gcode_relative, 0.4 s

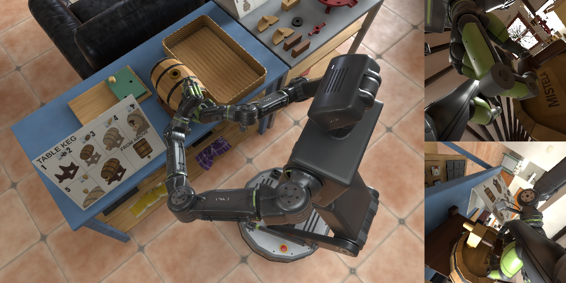R 516 -31 936, 91 -36 -20, 37 93 -2, 22, tips 16 22 106, 17 72 108, 6 45 64, -10 42 57, -22 41 52. L 550 -51 1059, 66 -68 31, 75 56 -35, 0, tips 15 -40 123, 18 -51 125, 6 -44 68, -10 -41 61, -21 -40 55. Base. Camera 99 484 2035, 24 -34 -91, -87 -49 -4

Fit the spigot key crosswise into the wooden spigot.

T1 G91 G1 X0.0 Y0.2 Z-2.7 A0.0 B0.0 C0.0 S6.5
